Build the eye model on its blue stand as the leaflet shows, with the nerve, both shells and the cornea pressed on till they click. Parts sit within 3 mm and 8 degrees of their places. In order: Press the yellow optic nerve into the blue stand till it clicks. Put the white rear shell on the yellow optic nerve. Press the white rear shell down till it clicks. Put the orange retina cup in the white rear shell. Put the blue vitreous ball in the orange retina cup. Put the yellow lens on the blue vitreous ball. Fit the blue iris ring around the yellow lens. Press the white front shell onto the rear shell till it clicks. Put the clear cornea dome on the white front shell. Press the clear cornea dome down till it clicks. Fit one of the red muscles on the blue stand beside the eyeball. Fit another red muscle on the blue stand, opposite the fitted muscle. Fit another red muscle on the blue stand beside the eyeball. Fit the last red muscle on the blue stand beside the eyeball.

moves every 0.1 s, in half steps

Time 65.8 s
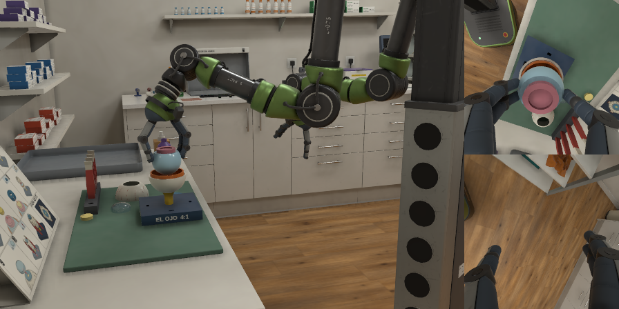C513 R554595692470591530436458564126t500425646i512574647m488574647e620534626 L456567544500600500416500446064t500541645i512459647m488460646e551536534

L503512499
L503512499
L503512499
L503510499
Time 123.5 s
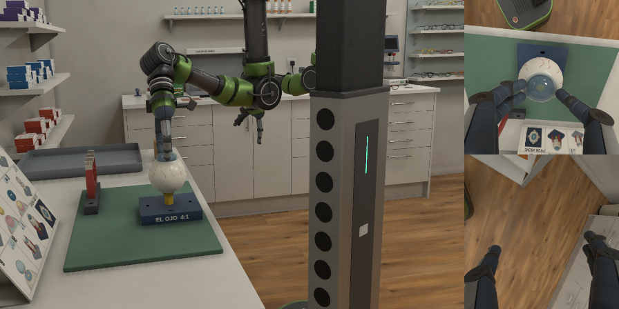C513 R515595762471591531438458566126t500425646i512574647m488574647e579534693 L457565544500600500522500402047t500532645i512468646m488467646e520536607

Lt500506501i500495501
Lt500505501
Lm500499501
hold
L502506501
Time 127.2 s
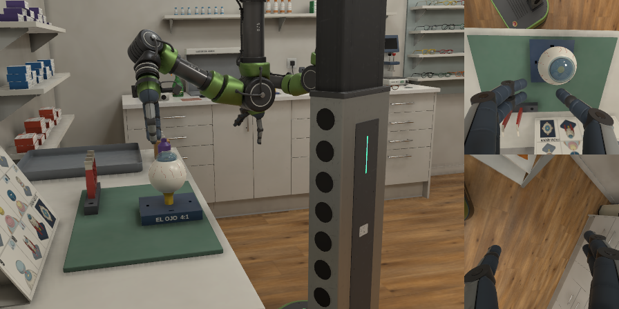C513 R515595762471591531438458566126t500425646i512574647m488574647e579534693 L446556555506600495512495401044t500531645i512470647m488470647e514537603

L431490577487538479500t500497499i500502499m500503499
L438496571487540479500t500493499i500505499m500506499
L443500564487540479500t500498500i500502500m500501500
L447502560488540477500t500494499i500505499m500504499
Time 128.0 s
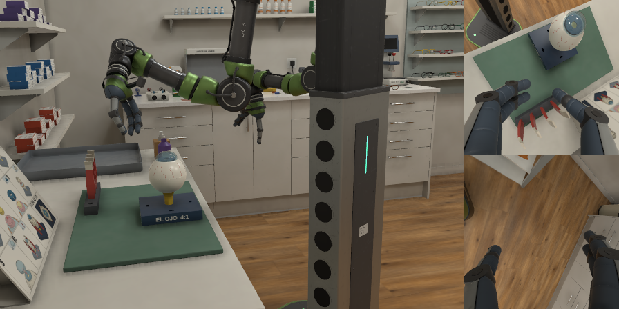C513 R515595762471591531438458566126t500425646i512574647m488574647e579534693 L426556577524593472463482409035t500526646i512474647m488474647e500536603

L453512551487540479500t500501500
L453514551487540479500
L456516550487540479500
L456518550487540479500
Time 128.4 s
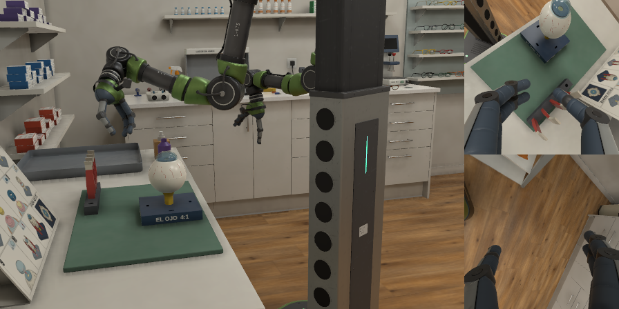C513 R515595762471591531438458566126t500425646i512574647m488574647e579534693 L417558585528587459441482421036t500527646i512474647m488474647e494535606

L456520550487540479500
L453522551487540479500
L451524551487538479500
L451530551487538479500
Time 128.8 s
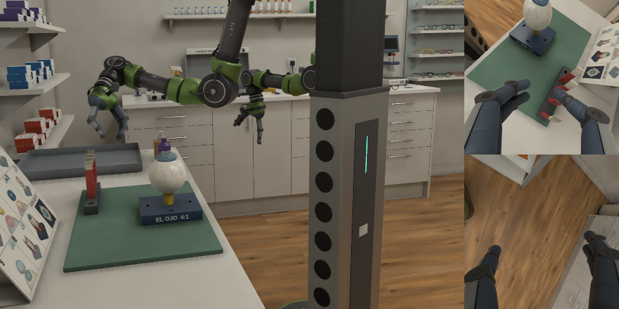C513 R515595762471591531438458566126t500425646i512574647m488574647e579534693 L409562594528579446422485439036t500527646i512474647m488474647e489533610

L449536552487540479500
L446544553487540479500
L443554554487540479500
L442570547487538481500
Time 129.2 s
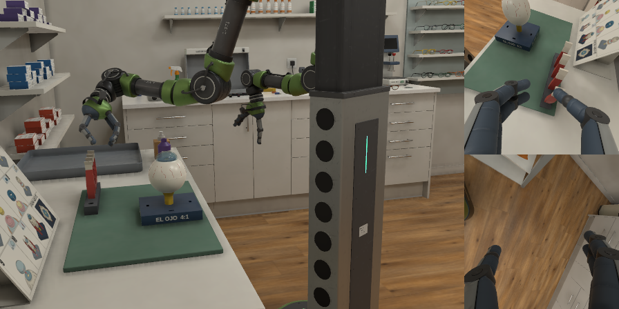C513 R515595762471591531438458566126t500425646i512574647m488574647e579534693 L400569602524571434409493459036t500527646i512474647m488474647e483531614

L445588535488534482500
L458594512493526486500
L476588489497518492500
L493564477
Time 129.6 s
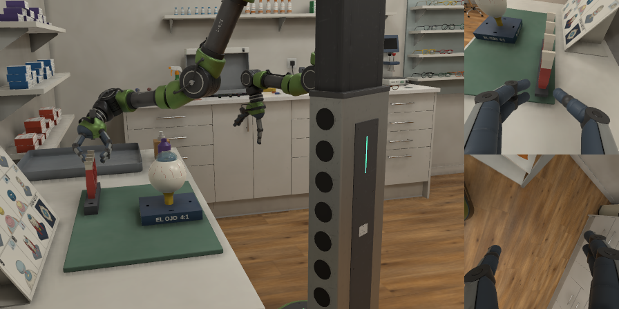C513 R515595762471591531438458566126t500425646i512574647m488574647e579534693 L391584606519564426403500475036t500527646i512474647m488474647e475527618

L502536481
L504512491
hold
L503498499500500500500
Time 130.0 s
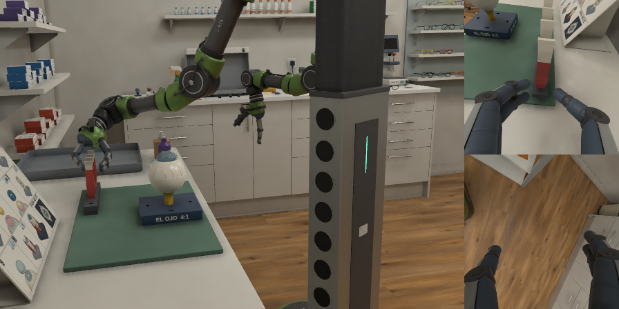C513 R515595762471591531438458566126t500425646i512574647m488574647e579534693 L391589604517565426403500477036t500527646i512474647m488474647e475527618

hold
hold
L504506491
L505516483
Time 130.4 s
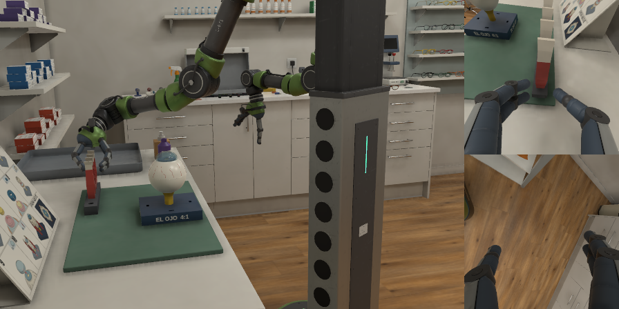C513 R515595762471591531438458566126t500425646i512574647m488574647e579534693 L391589604518564426403500477036t500527646i512474647m488474647e475527618

L509524475
L508524473
L509520475
L506516481
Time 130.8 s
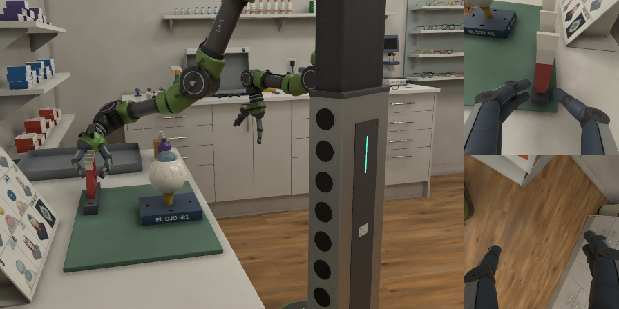C513 R515595762471591531438458566126t500425646i512574647m488574647e579534693 L392593599518564426403500477036t500527646i512474647m488474647e476528616

L506512485
L505506489
hold
hold
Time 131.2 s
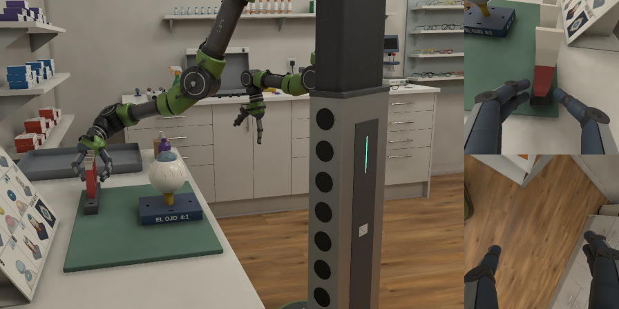C513 R515595762471591531438458566126t500425646i512574647m488574647e579534693 L393595597518564426403500477036t500527646i512474647m488474647e476528616

hold
Lt500495500i500505500m500505500
hold
Lt500495500i500505500m500505500
Lt500495500i500505500m500505500
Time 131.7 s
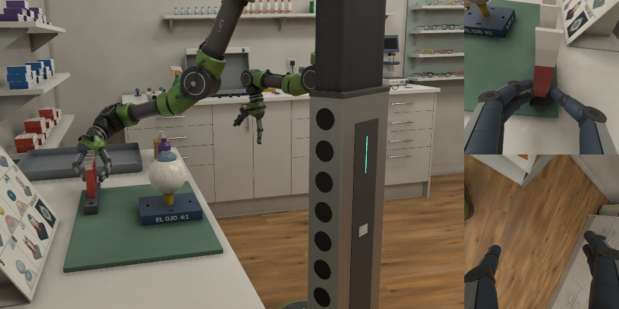C513 R515595762471591531438458566126t500425646i512574647m488574647e579534693 L393595597518564426403500477027t500523646i512478647m488478647e476528615

Lt500495500i500505500m500505500
Lt500495500i500505500m500505500
Lt500495500i500505500m500505500
Lt500495500i500505500m500505500
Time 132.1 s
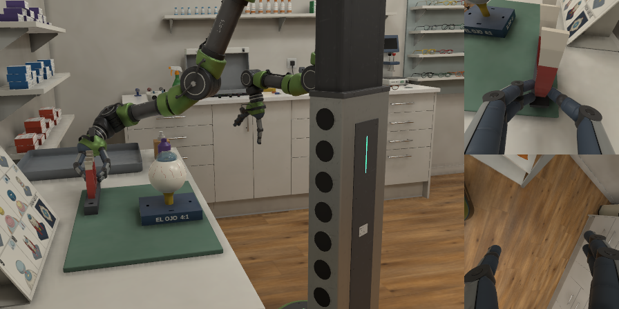C513 R515595762471591531438458566126t500425646i512574647m488574647e579534693 L393595597518564426403500477018t500518646i512482647m488483647e476528615

Lt500500499i500500499m500505500
Lt500501500m500502500
Lt500495498i500505498m500502499
Li500505499m500501499
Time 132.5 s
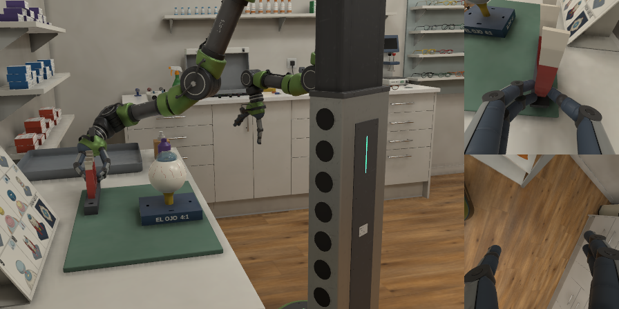C513 R515595762471591531438458566126t500425646i512574647m488574647e579534693 L393595597518564426403500477016t500517646i512483646m488486647e476528616

Lt500495499m500502499
hold
hold
L503470499
L505438498
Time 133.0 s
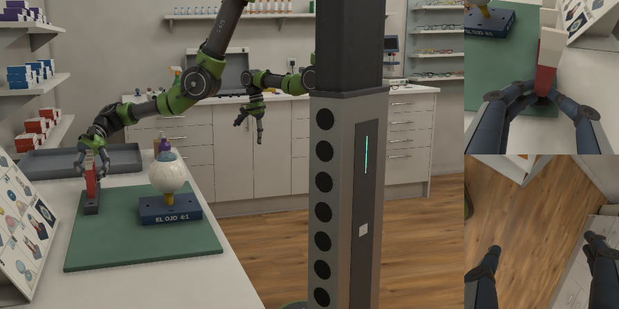C513 R515595762471591531438458566126t500425646i512574647m488574647e579534693 L392593597517564426403500477014t500516646i512483647m488487646e477528615

L519408496500492500500
L539394491500482500500
L560404483498470499500
L571424472498462499500
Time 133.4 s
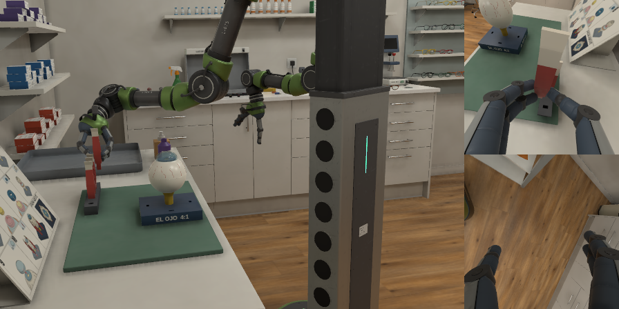C513 R515595762471591531438458566126t500425646i512574647m488574647e579534693 L399577596525565428406500467014t500516646i512483647m488487646e482531613

L575448463499456497500
L569464458499454497500
L562478453499452497500
L554486452496452498500
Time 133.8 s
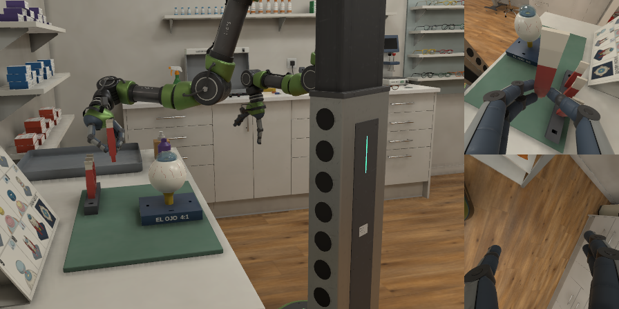C513 R515595762471591531438458566126t500425646i512574647m488574647e579534693 L410571590542564436416501446014t500516646i512483647m488487646e484532611

L549492449496452498500
L543496447498454499500
L540498445499454497500
L534500443499454497500
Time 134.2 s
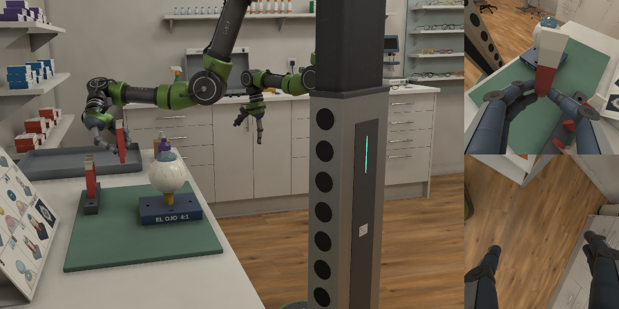C513 R515595762471591531438458566126t500425646i512574647m488574647e579534693 L418571580560563451437501423014t500516646i512483647m488487646e482531608

L530502441498454499500i500506498m500500499
L529504439498454499500
L528506438498454499500
L526506437500454500500
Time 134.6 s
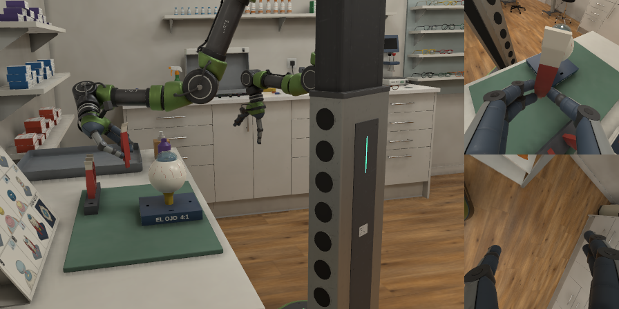C513 R515595762471591531438458566126t500425646i512574647m488574647e579534693 L423571572571562467457500410014t500516646i512483647m488487646e477530603

L525508434500454500500
L523510434498454499500
L522514431498454499500
L522516426498454499500
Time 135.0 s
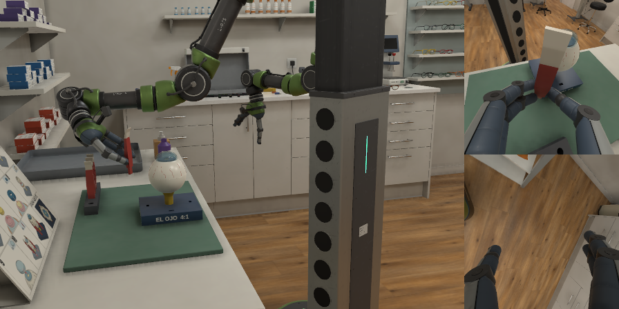C513 R515595762471591531438458566126t500425646i512574647m488574647e579534693 L427574560578562490487500401014t500516646i512483647m488487646e471527597

L522522420498456499500
L526526415498456499500
L538538414500458500500
L548548416500462500500
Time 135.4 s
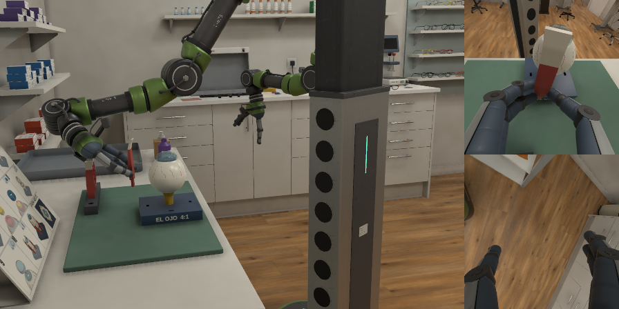C513 R515595762471591531438458566126t500425646i512574647m488574647e579534693 L431578547579561507510499400014t500516646i512483647m488487646e465522587

L555552439500474500500
L554548467499484502500
L540532489
hold
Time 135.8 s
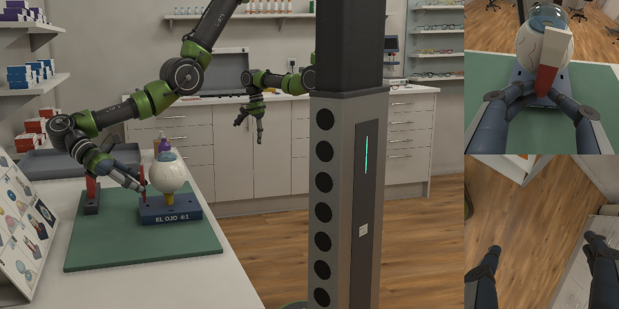C513 R515595762471591531438458566126t500425646i512574647m488574647e579534693 L439587540577561518523500403014t500516646i512483647m488487646e465521581

hold
hold
L503500499
hold
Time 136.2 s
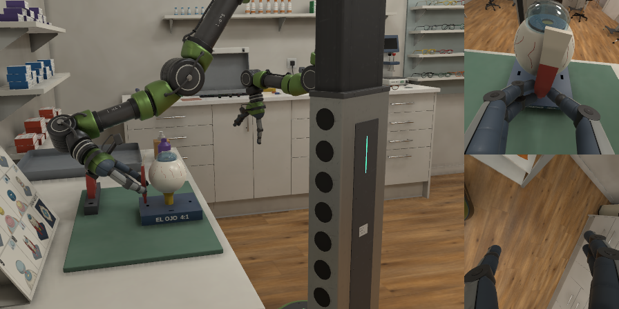C513 R515595762471591531438458566126t500425646i512574647m488574647e579534693 L440587540577561517523500403014t500516646i512483647m488487646e466521581

L501498498497496501500
L498498499493490501500
L496498498491484500500
L498498499491480500500
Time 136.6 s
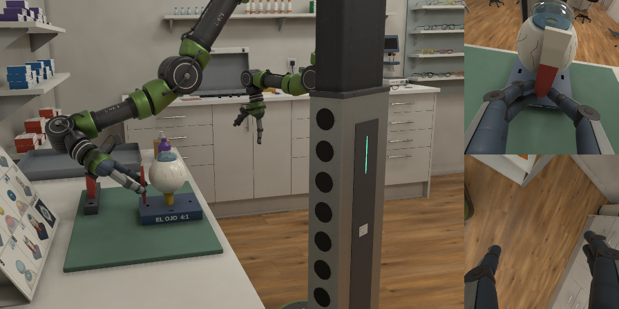C513 R515595762471591531438458566126t500425646i512574647m488574647e579534693 L439587540576562520528496404014t500516646i512483647m488487646e464520580

L501498498493484501500
L504498500495490502500
L504498500
hold
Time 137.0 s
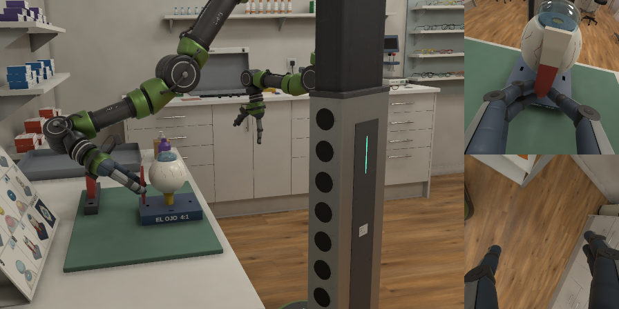C513 R515595762471591531438458566126t500425646i512574647m488574647e579534693 L439587540574563523534494406014t500516646i512483647m488487646e463519578

hold
hold
hold
L506500501
L510502502502498501500
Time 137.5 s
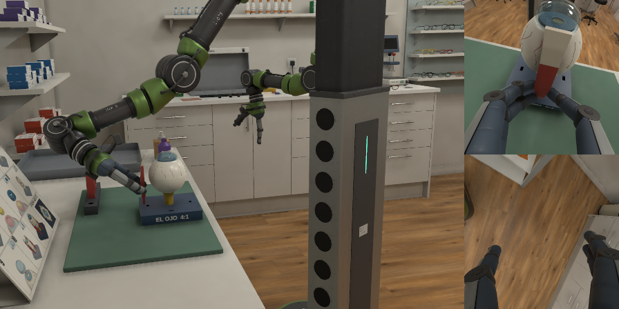C513 R515595762471591531438458566126t500425646i512574647m488574647e579534693 L439587540574563522534494406014t500516646i512483647m488487646e463519578

L515504505
L515502505
L512502503
L508502501
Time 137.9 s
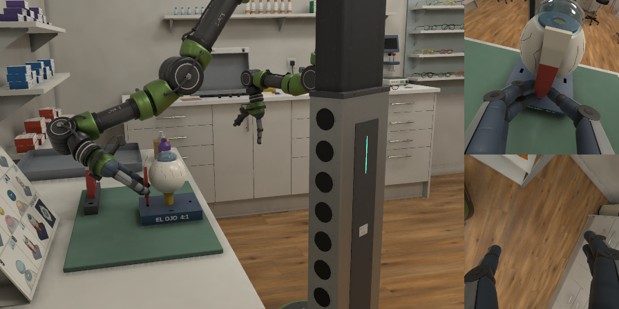C513 R515595762471591531438458566126t500425646i512574647m488574647e579534693 L441588540574563524535494406014t500516646i512483647m488487646e465520579

L504504500
L502508501
L502510501
L502510501
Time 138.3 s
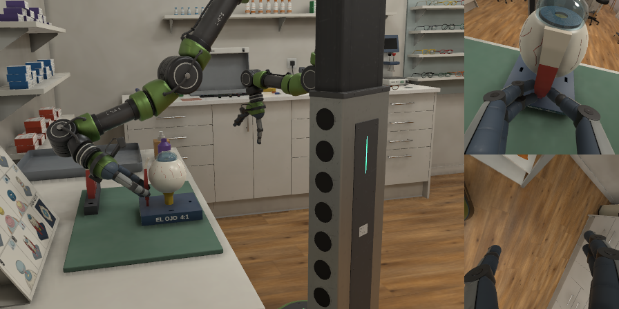C513 R515595762471591531438458566126t500425646i512574647m488574647e579534693 L441590540574563524535494406014t500516646i512483647m488487646e465520579

L503510499i500504499m500501500
L504512500
L503512499
L502512501
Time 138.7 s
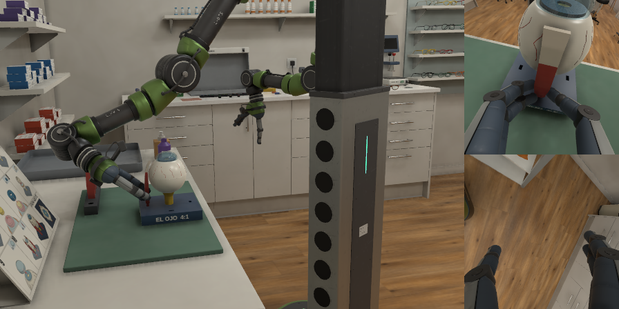C513 R515595762471591531438458566126t500425646i512574647m488574647e579534693 L441592540574563524535494406014t500516646i512483647m488487646e463519578

L502510501
L504508502
L504508500
L503506499
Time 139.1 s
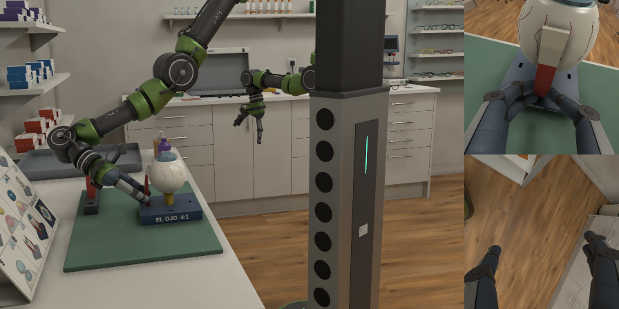C513 R515595762471591531438458566126t500425646i512574647m488574647e579534693 L441594541574563524535494406014t500516646i512483647m488487646e462518577

L503504499
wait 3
Lt500498499i500503499
Lt500499500i500501500m500500501
Lt500502500i500498500m500498500
Lt500503500i500497500m500497500
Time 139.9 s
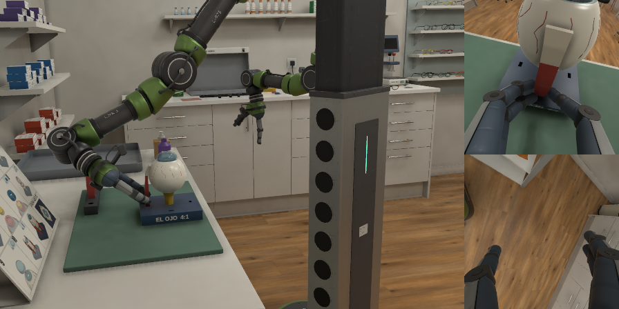C513 R515595762471591531438458566126t500425646i512574647m488574647e579534693 L441594540574563524535494406016t500517646i512482647m488487646e461517577

Lt500504500i500496500m500495500
Lt500508500i500492500m500490501
Lt500508500i500494500m500486501
Lm500486501
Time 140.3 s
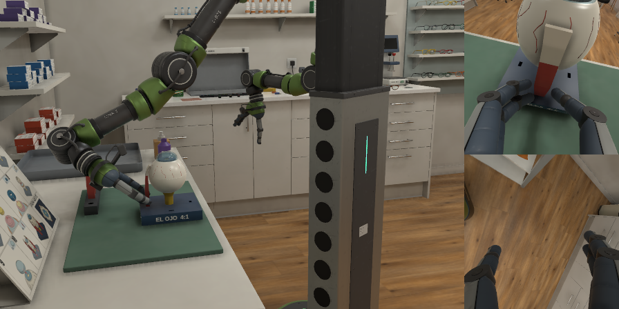C513 R515595762471591531438458566126t500425646i512574647m488574647e579534693 L441594540574563524535494406030t500525646i512475647m488480646e461517577

Lm500487501
Lm500489501
hold
Lm500493502
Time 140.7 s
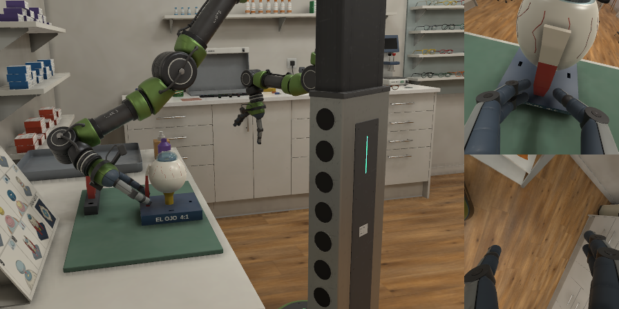C513 R515595762471591531438458566126t500425646i512574647m488574647e579534693 L441594540574563524535494406036t500527646i512475647m488473646e461517577

hold
Lm500495502
Lm500496502
hold
Lm500497502
hold
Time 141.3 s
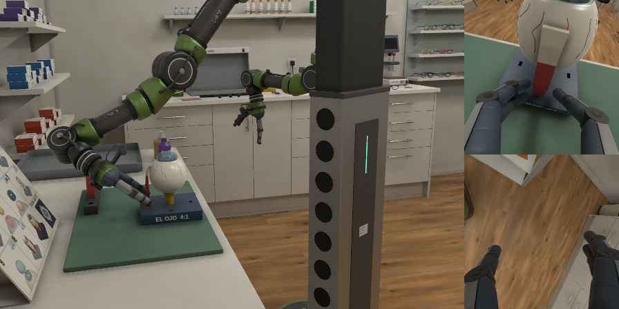C513 R515595762471591531438458566126t500425646i512574647m488574647e579534693 L441594540574563524535495406036t500527646i512475647m488472647e461517577

Lm500498501
L498500499m500498501
L479482493m500499501
L457460488
L438428488498504499500m500501500
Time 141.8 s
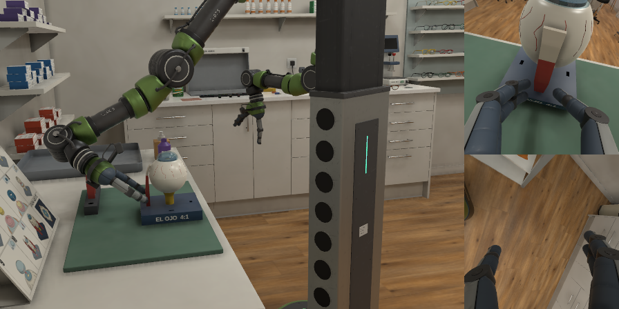C513 R515595762471591531438458566126t500425646i512574647m488574647e579534693 L438592540574563524535495406037t500527646i512475647m488471648e458514576

L428406494498510499500m500502499
L423396510499522497500m500502499
L424398528500532496500m500502499
L429410543501540494500
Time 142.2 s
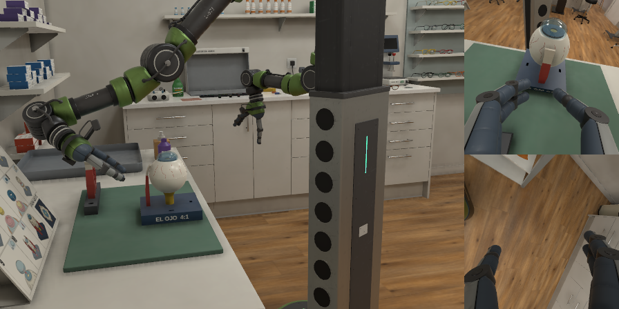C513 R515595762471591531438458566126t500425646i512574647m488574647e579534693 L425576540576563515525494403036t500527646i512475647m488473647e453511578

L435426552499544493500
L442442557499546493500
L448454558499548493500
L454462559499548493500
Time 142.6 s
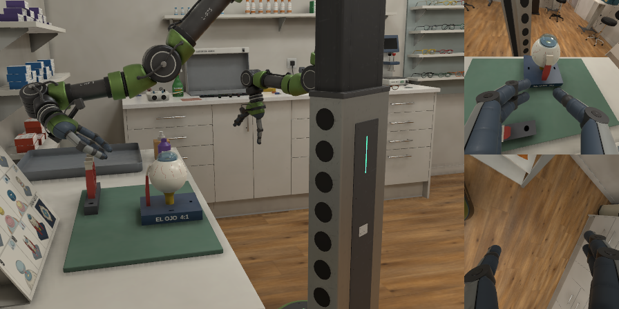C513 R515595762471591531438458566126t500425646i512574647m488574647e579534693 L415566547580560497502492400035t500527646i512475647m488474647e451513588

L458470560498548495500
L462476562498548495500
L464480563498546495500
L467486564499546493500
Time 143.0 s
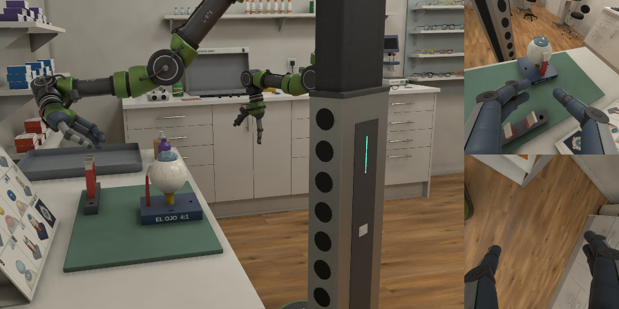C513 R515595762471591531438458566126t500425646i512574647m488574647e579534693 L407561557578557473473492404035t500527646i512475647m488474647e454516598

L467490564499546493500
L471498566499548493500
L473502567499548493500
L475508567500548496500
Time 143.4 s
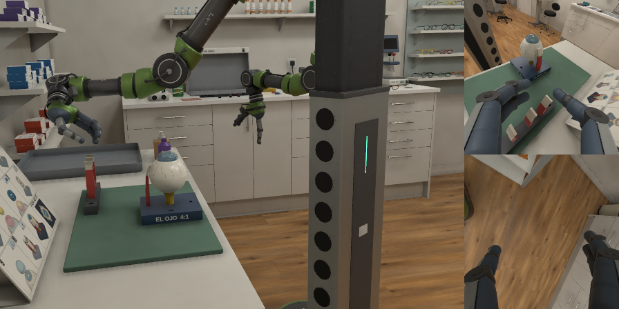C513 R515595762471591531438458566126t500425646i512574647m488574647e579534693 L400560569568553450444493417035t500527646i512475647m488474647e457518606

L478512569500548496500
L480518570500546496500
L482524571499546493500
L484532572499546493500
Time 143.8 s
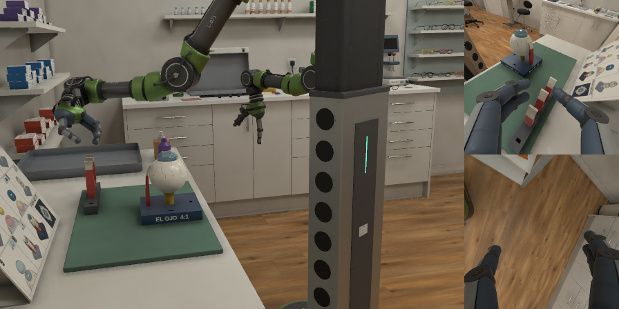C513 R515595762471591531438458566126t500425646i512574647m488574647e579534693 L396562579555551434426495433035t500527646i512475647m488474647e463522612

L485542572499548493500
L489556574498548495500
L493570571500548496500
L500590559500542496500
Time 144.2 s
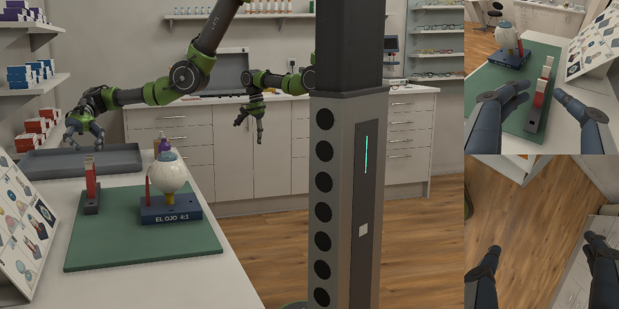C513 R515595762471591531438458566126t500425646i512574647m488574647e579534693 L392572593535548419409498460035t500527646i512475647m488474647e469524617

L506604540500536496500
L512600507499526497500
L514580482501516498500
L512548477
